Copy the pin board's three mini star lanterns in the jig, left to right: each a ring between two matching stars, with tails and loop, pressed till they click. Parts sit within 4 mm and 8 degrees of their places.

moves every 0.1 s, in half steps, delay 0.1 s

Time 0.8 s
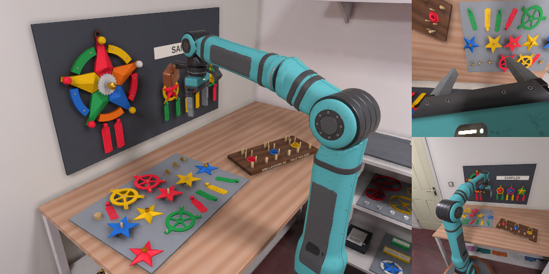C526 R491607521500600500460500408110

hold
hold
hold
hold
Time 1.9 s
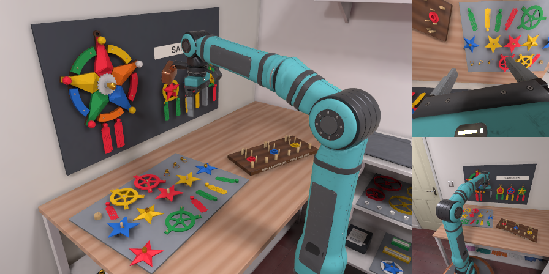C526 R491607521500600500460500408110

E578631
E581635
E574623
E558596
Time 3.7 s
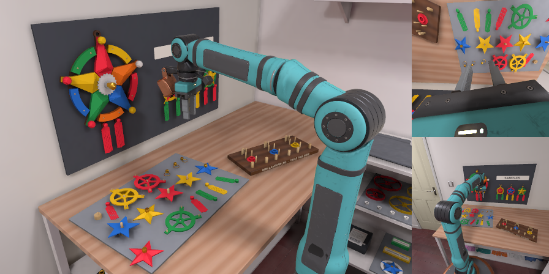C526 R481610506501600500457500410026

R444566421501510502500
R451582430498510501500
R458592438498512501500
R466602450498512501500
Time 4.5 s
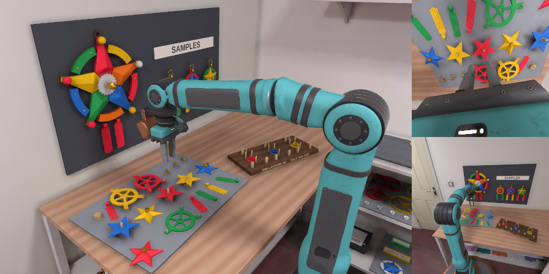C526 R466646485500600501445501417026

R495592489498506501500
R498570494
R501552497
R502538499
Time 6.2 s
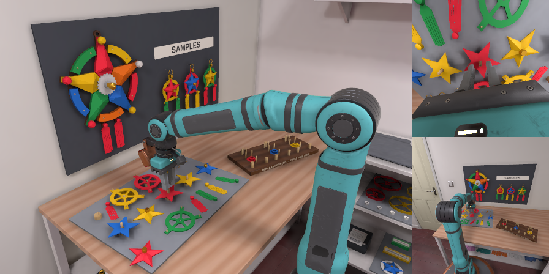C526 R465665484500600500442500418026

R500518500
R500526500
R500526500
R500518500
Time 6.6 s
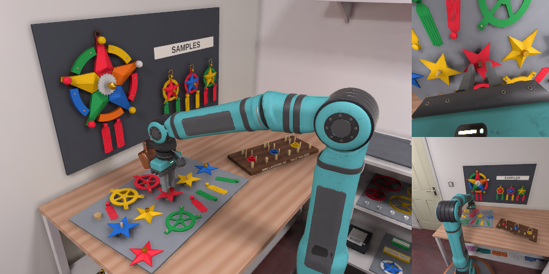C526 R464669484500600500442500418026

hold
R502502499
hold
R502498499500500500474
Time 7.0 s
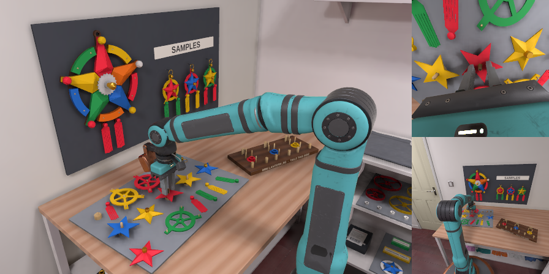C526 R464670484500600500442500418026

R502498499
hold
hold
hold
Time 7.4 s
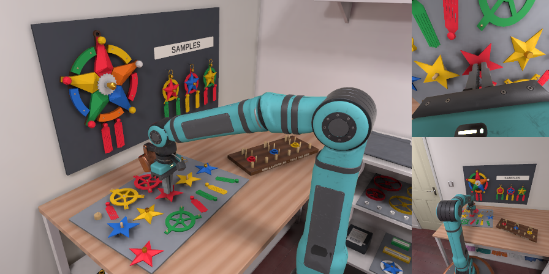C526 R464670484500600500442500418006

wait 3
R502478499
R506454501
R518424512
R534410525500502500500
R561418545500506500500
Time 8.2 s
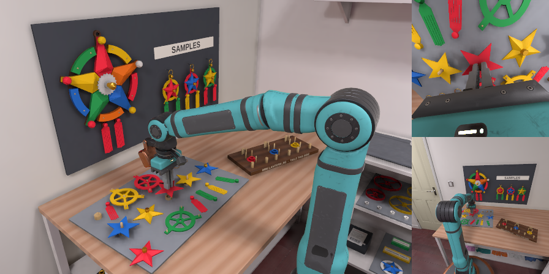C526 R466661485500600500442500418006

R584438560500510500500
R600464573502514499500
R606482578502516499500
R607496581502518499500
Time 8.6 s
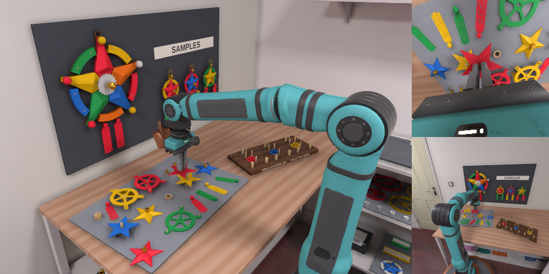C526 R481651497499600499437499422006

R608498579502518499500
R608500580501518499500
R608500580501518499500
R609500581501518499500
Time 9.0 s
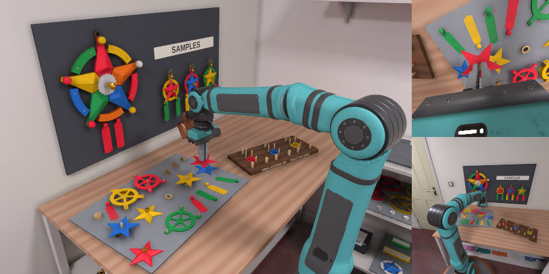C526 R503651513499600499428499431006

R608500581501518499500
R608500580501518499500
R609500579501518498500
R608500579502518497500
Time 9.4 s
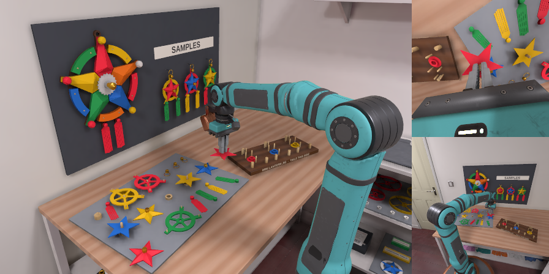C526 R520651526499600499421499439006

R608502579502518497500
R602508574501516498500
R593514569501512498500
R573518553
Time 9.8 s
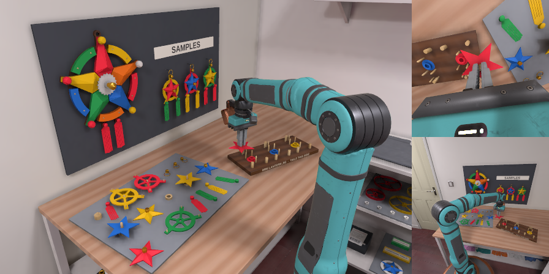C526 R541652542499600500414499448006

R550522537
R528526519
R516528509
R508522502
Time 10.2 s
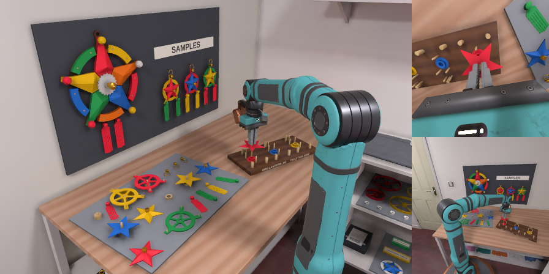C526 R548657547500600500414500449006

R503510499500502500500
hold
hold
hold
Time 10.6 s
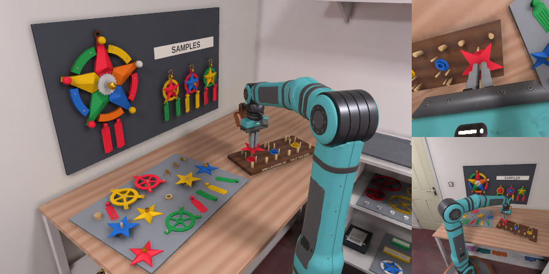C526 R548659547500600500413500450006

R500502500
R500510500
R500516500
R501520498
R501520498
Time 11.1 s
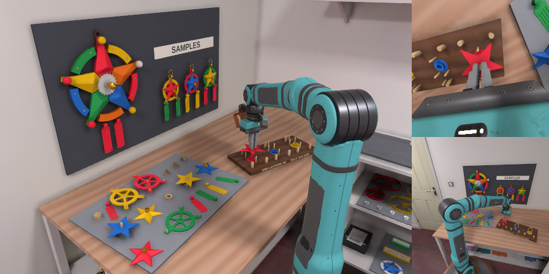C526 R548661548500600500413500450006

R502518497
R501516498
R501512498
R499512497
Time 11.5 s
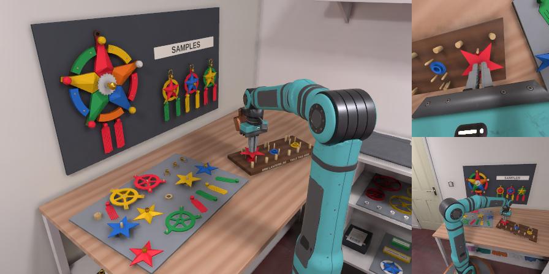C526 R548665548500600500413500450006

R499510497
R499508497
R501506498
hold
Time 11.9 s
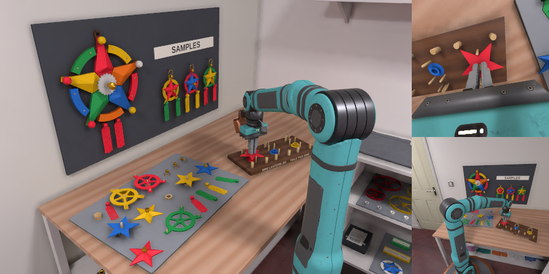C526 R548667548500600500413500450006

hold
hold
R501498498500500500519
hold
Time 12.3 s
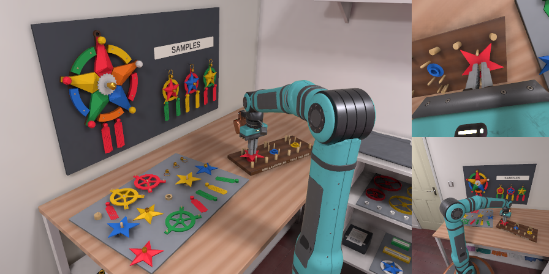C526 R548667548500600500413500450008

hold
hold
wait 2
R499478495
R492462491
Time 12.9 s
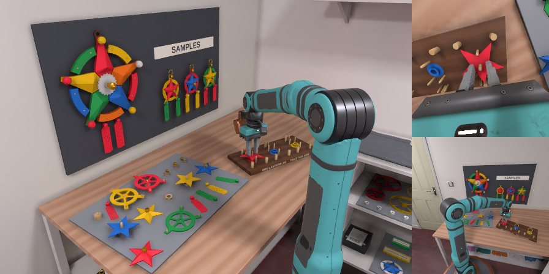C526 R548667548500600500413500450025

R467450476502498501500
R438452459502494501500
R412464444500486500500
R401478436500478500500
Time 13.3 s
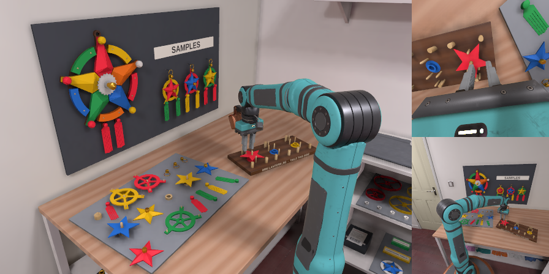C526 R538659542500600500415500447025

R396490432500470500500
R393496429499466502500
R392498431499464502500
R392498432499464502500
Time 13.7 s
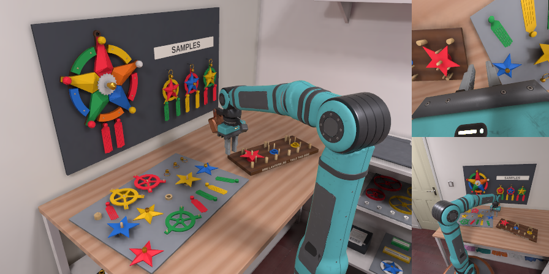C526 R516658528500600500430501429025

R392498430499464501500
R393498430499464501500
R394500429498464501500
R393498430500464503500
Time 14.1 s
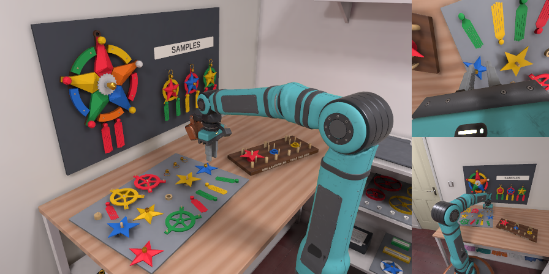C526 R497658516501600500447501415025

R392498430499464503500
R393498430499464503500
R391500432498464501500
R392500431500464500500
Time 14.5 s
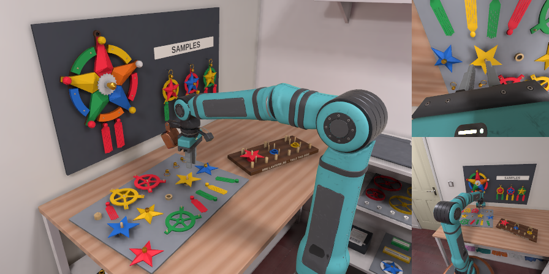C526 R479657505500600500465500406025

R392500431500464500500
R393498430499464502500
R393500431499464502500
R394506432498466502500
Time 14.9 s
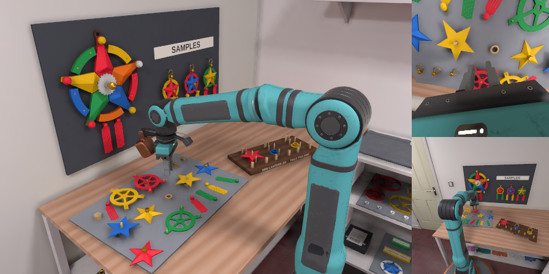C526 R460658493500600501487501401025

R403516438498474500500
R416526446498482500500
R439534462
R460534476500494502500
